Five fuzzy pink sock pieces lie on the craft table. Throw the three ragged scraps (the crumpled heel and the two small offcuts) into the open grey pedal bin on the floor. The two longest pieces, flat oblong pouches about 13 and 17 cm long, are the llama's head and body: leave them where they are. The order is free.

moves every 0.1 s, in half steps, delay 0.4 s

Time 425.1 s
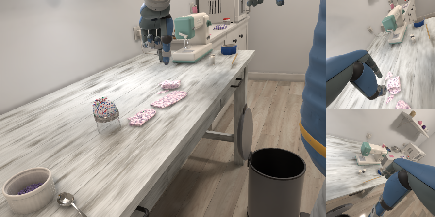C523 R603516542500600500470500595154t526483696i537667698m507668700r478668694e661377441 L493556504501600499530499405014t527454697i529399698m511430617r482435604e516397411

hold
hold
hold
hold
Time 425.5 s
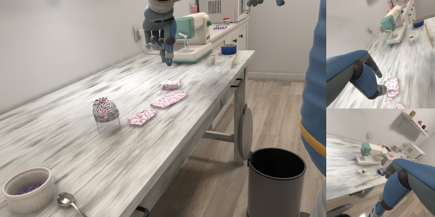C523 R603516542500600500470500595154t526483696i537667698m507668700r478668694e661377441 L495557505500600500530500405019t527457698i528394699m511430620r482435606e519399414

R499496494 L499494497
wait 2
R500496496
L499496497
hold
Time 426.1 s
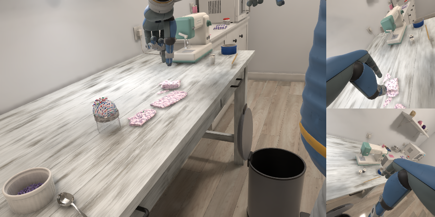C523 R603516542500600500470500595154t526483696i537667698m507668700r478668694e661377441 L495557506500600500530500405019t526457698i528393700m511430620r482435606e519399414

hold
L504516498
L506538499
L510570499
L512594503
L513602501
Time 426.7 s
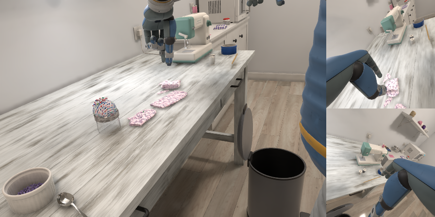C523 R603516542500600500470500595154t526483696i537667698m507668700r478668694e661377440 L495557505500600500530500405019t526457698i528393700m511430620r482435606e519399413

L512598503
L510580499
L506558499
L504534498
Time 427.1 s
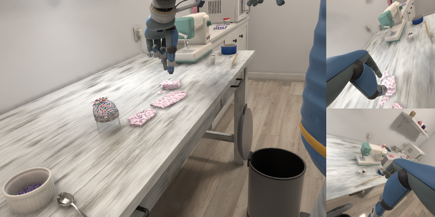C523 R603516542500600500470500595154t526483696i537667698m507668700r478668694e661377440 L496567506500600499530499405019t526457698i528393700m511430620r482435606e519406417

L501516498
hold
hold
Li500499501
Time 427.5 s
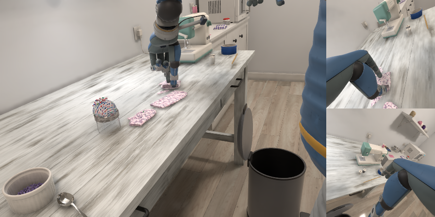C523 R603516542500600500470500595154t526483696i537667698m507668700r478668694e661376440 L498580506501600499530499405019t526457698i528393700m511430620r482435606e519417422

hold
Lt500496500i500501501
Li500504500
Lt500496500i500504500
Lt500497500i501505500
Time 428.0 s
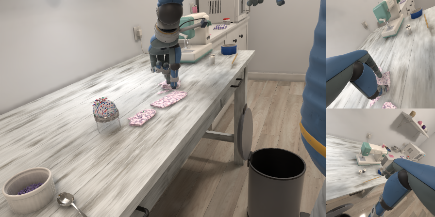C523 R603516542500600500470500595154t526483696i537667698m507668700r478668694e661377440 L498581507500600500530500405019t526457698i528394700m511430620r482435606e520419423

L501502494t500497500i501505500
Lt500497500i501505500
Lt500497500i501506500
Lt499497500i500506500
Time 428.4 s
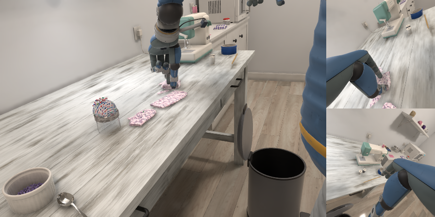C523 R603516542500600500470500595154t526483696i537667698m507668700r478668694e661377440 L498581507500600501530501405014t527453698i528397700m511430620r482435606e520419423

Lt499496500i500506500
Lt500496500i501506499
Lt500496500i501507499
Lt500496500i501506500
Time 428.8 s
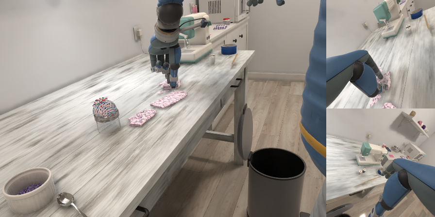C523 R603516542500600500470500595154t526483696i537667698m507668700r478668694e661377440 L498581507500600501530501405008t527450698i529402700m511430620r482435606e520419423

Lt500496500
Lt500496500i500505500
Lt500496500i501507499
Lt500496500i501507499
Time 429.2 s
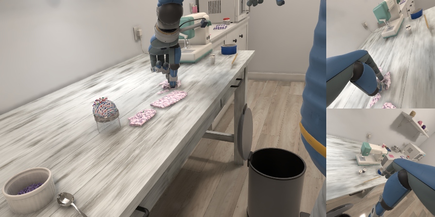C523 R603516542500600500470500595154t526483696i537667698m507668700r478668694e661377440 L498581507500600501530501405000t526445698i530409700m511430620r482435606e520419423

Lt500495500i501505499
Lt500494500i500501500
Lt500494498i501507498
Lt501484494i503518494m500500496r500500496
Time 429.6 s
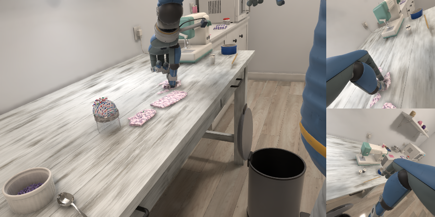C523 R603516542500600500470500595154t526483696i537667698m507668700r478668694e661377440 L498581507500600501530501405000t526442698i530413701m511430620r482435606e520419423

Lt503474490i505528489m500501495r500500495
Lt503470489i506531488m500501495r500500495
L501500494m500500495r500500495
L501486494m500500495r500500495
L500468493m500500495r500499495
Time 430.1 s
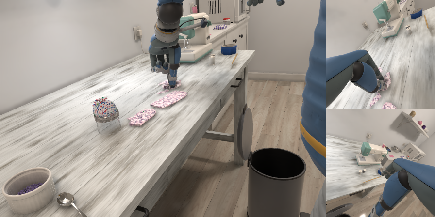C523 R603516542500600500470500595154t526483696i537667698m507668700r478668694e661377440 L498581507500600501530501405000t526441698i530414701m511430619r482435606e520419423

L497440493m500500495r500499496
L493414496m500500495r500499496
L490396496m500500495r500499496
L489392495m500499496
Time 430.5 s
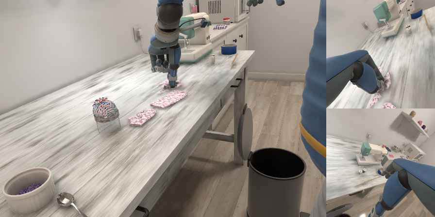C523 R603516542500600500470500595154t526483696i537667698m507668700r478668694e661377440 L498581507500600500530500405000t527441699i530416700m511430612r482435598e520419423

L490404494m500499497r500498497
L491422495m500498498
L495450497m500498498r500498499
hold
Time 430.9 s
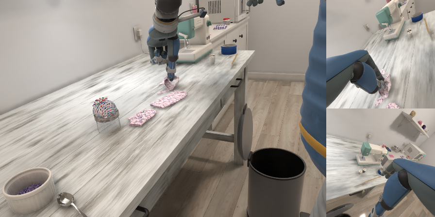C523 R603516542500600500470500595154t526483696i537667698m507668700r478668694e661377440 L497571506500600501531501405000t527441699i530417700m511431605r482434593e520410419

hold
L499494497
hold
hold
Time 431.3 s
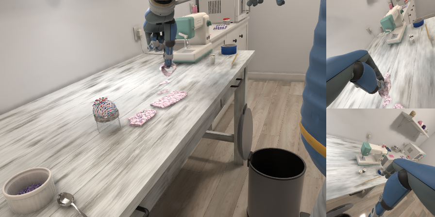C523 R603516542500600500470500595154t526483696i537667698m507668700r478668694e661377441 L496558506500600500530500405000t527441699i530417700m511428602r482432590e519400414

hold
hold
L525498497
L553498495
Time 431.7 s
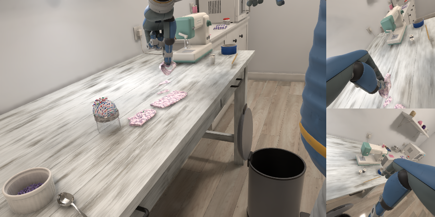C523 R603516542500600500470500595154t526483696i537667698m507668700r478668694e661377440 L495557506500600500530500405000t527441699i530417700m511428601r482431590e519399414

L591498493501500498500
L620496491501500498500
L642496491502500497500
L651496491
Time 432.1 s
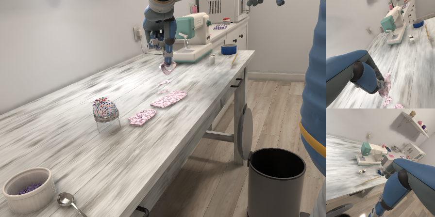C523 R603516542500600500470500595154t526483696i537667698m507668700r478668694e661377440 L497557506500600500530500405000t527441699i530416700m511428601r482431590e519399414

L654500489500502496500
L653504488
L640506490500502496500
L627510491500500496500e569518502
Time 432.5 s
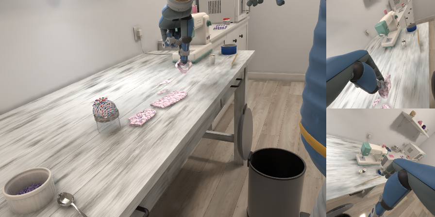C523 R603516542500600500470500595154t526483696i537667698m507668700r478668694e661377440 L514557505502600501531501405000t527441699i530416700m511428601r482431590e532398415

L618512490500500496500e534520506
L620518491501500494500e505520510
L627524491500502493500e497528517
L636536489500502493500e493538524
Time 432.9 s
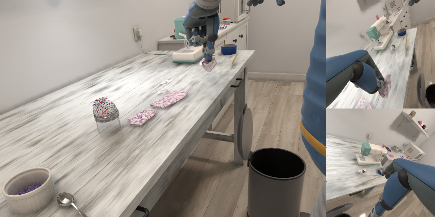C523 R603516542500600500470500595154t526483696i537667698m507668700r478668694e661377441 L538558504503600502530501405000t527441699i530416700m511428601r482431590e552398414

L640544490500502493500e488552530
L639556487502500492500e487566537
L636566489502500492500e481582542
L629578488502500492500e464600551
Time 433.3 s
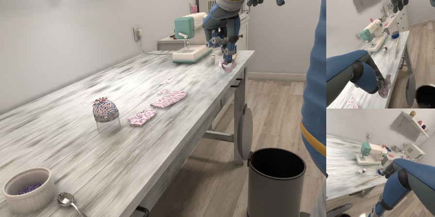C523 R603516542500600500470500595154t526483696i537667698m507668700r478668694e661377441 L557561503505600503531501405000t527441699i530417700m511428601r482431590e558399414

L623588491502502492500e443624559
L612600489502502492500e427646561
L604608491504502490500e417672559
L591618493504500490500e419694551
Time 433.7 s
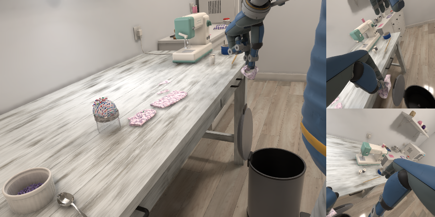C523 R603516542500600500470500595154t526483696i537667698m507668700r478668694e661377440 L578570502508600503531500405000t527441699i531417700m511428601r482431590e559407418

L581626494504500490500e427710539
Re514518520 L567634494505500491500e456702522
L555640494506500490500
L545646495
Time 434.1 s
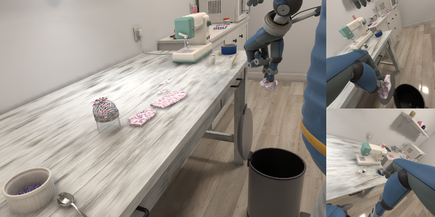C523 R603516542500600500470500595154t526483696i537667698m507668700r478668694e660377440 L597585501510599503530500405000t527441699i531417700m511428601r482431590e551425426

L538648495506500490500
L531650495
L522650495507500493500
L515650495
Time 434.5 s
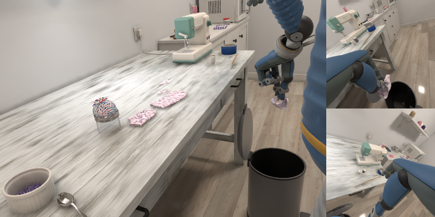C523 R603516542500600500470500595154t526483696i537667698m507668700r478668694e660376440 L607606500513599503530499405000t527441699i531417700m511428601r482431590e545453431

L510650495508500495500
L504648498508498495500
L502642497508500495500t503470490i505528489
L500618496t502480493i503516494m500501504r500501503e532656417
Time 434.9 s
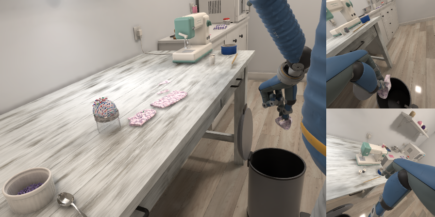C523 R603516542500600500470500595154t526483696i537667698m507668700r478668694e660376440 L613630500516599503530498405000t527441699i531417700m511428601r482431590e550477428

L498592496t500500498i499494499m500503511r500502508e523634420
L496556495507498497500t500513499i497479501m500500513r500504514e515594441
Lt500515499i497476500m500500510r500504511e511558460
Lt500515500i497476500m500500509r500501508
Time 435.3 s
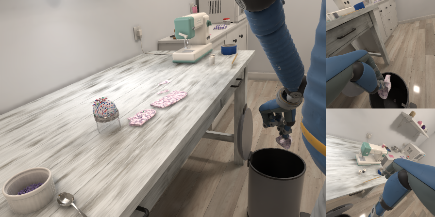C523 R603516542500600500470500595154t526483696i537667698m507668700r478668694e660377440 L614653500519598503530498405000t527442699i531417700m511428601r482431590e556501420

Lt500505500i499492499r500500503
Li500500499m500500503
hold
L499494497502500501500i500502500
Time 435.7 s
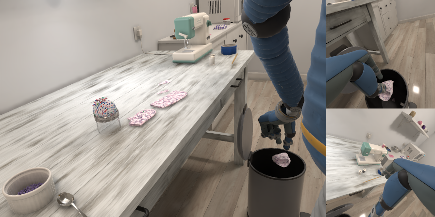C523 R603516542500600500470500595154t526483696i537667698m507668700r478668694e661377440 L614663500520598505530499405015t527454698i528397700m511429615r482436604e558516411

hold
hold
L498476496502502501500e485492509
L498452496502506501500e462472528
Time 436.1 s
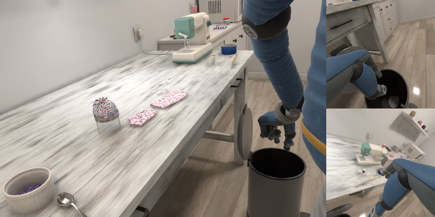C523 R603516542500600500470500595154t526483696i537667698m507668700r478668694e661377441 L614663500520598506530500405019t527457698i528393700m511430620r482435606e558517410

L497416498501510503500e428444545
L499382497500514504500e416418557
L500360500500518504500
L500346500498520503500
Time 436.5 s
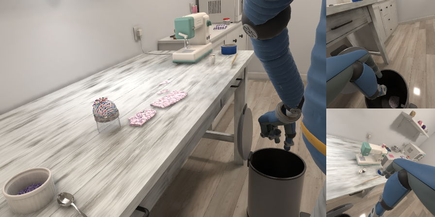C523 R603516542500600500470500595154t526483696i537667698m507668700r478668694e661377441 L614662500519598507530500405019t527457698i528393700m511430620r482435606e558517410

L498344499497522505500
L494344499497522505500
L485344498496524507500e447356540
L479344499496524507500e448356531
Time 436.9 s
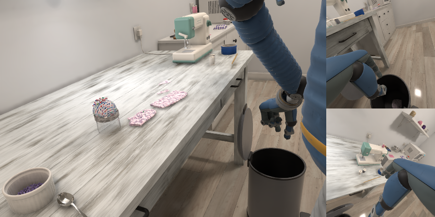C523 R603516542500600500470500595154t526483696i537667698m507668700r478668694e661377441 L614646500517598508524504403019t527457698i528393700m511430620r482435606e546505419

L468346502498526508500
L463346503498526508500
L450352505498528508500
L443354505498528508500e444352496
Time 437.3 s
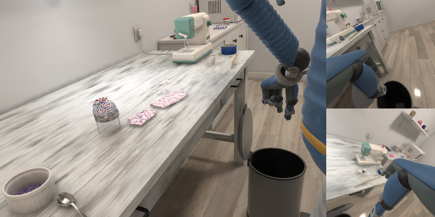C523 R603516542500600500470500595154t526483696i537667698m507668700r478668694e661377441 L613622500515599507513505401019t527457698i528394700m511430620r482435606e537484427

L429360508499530509500e452354490
L419366509498530511500e458352481
L407376511498530511500e457358474
L396384513498532511500e454368467
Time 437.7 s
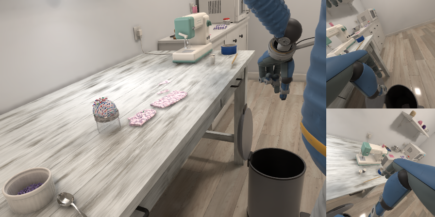C523 R603516542500600500470500595154t526483696i537667698m507668700r478668694e661377441 L607599502512599506499506400019t527457698i528394700m511430620r482435606e528461430

L386396514499532509500
L376406515499532509500
L367420517499530509500
L360430518501530510500
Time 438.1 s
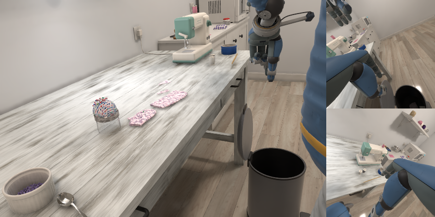C523 R603516542500600500470500595154t526483696i537667698m507668700r478668694e661377441 L595580503507600505483507402019t527457698i528394700m511430620r482435606e518439428

L356442517501528510500
L353452518501528510500
L350462519501526510500
L346472521501526510500
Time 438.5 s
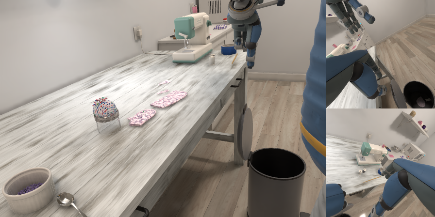C523 R603516542500600500470500595154t526483696i537667698m507668700r478668694e661377441 L576566506504600505466506406019t527457698i528394700m511430620r482435606e508422421

L345482520501524510500
L345488520502524508500
L345494520502524508500e453528488
L346496518502524508500e456536492
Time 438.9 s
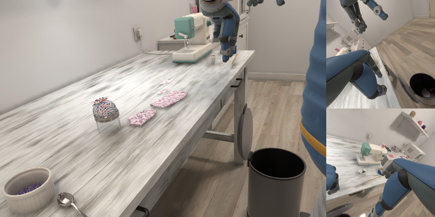C523 R603516542500600500470500595154t526483696i537667698m507668700r478668694e661377440 L554559510500600506452505413019t527457698i528394700m511430620r482435606e499414415

L348498519502524508500e461544495
L349496520502522508500e462552498
L352496520502522508500
L355496519504520509500
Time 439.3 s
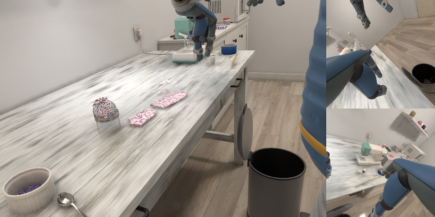C523 R603516542500600500470500595154t526483696i537667698m507668700r478668694e661376440 L530557513496600507440504420019t527457698i528394700m511430620r482435606e489414410

L374498514502518508500
L399498511502514508500
L435498507
hold
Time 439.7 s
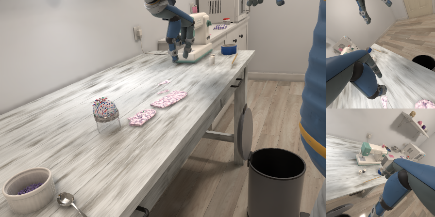C523 R603516542500600500470500595154t526483696i537667698m507668700r478668694e661377440 L507557517494599509430502429019t527457698i528394700m511430620r482435606e481420408

hold
hold
L501496498
hold
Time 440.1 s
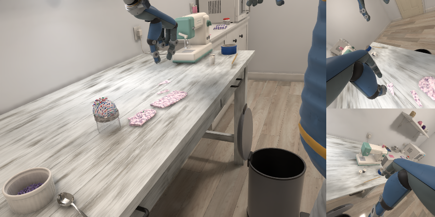C523 R603516542500600500470500595154t526483696i537667698m507668700r478668694e661377440 L491557519492599510424501435019t527457698i528394700m511430620r482435606e477426407

hold
hold
hold
L504496498
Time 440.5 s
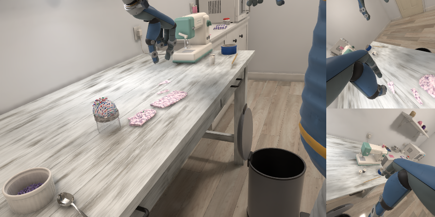C523 R603516542500600500470500595154t526483696i537667698m507668700r478668694e661377440 L491557519491599510424500435019t527457698i528394700m511430620r482435606e477426407

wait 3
L501516498
L500538500
L497570501
L495592504
L495602504
L496598502
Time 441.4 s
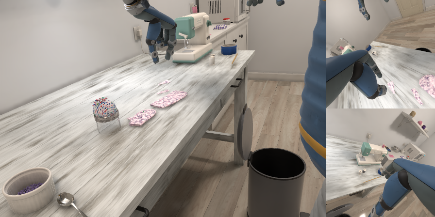C523 R603516542500600500470500595154t526483696i537667698m507668700r478668694e661377440 L491558519491599510424500435019t527457698i528394700m511430620r482435606e477426407

L497580501
L499558497
L501534498
hold
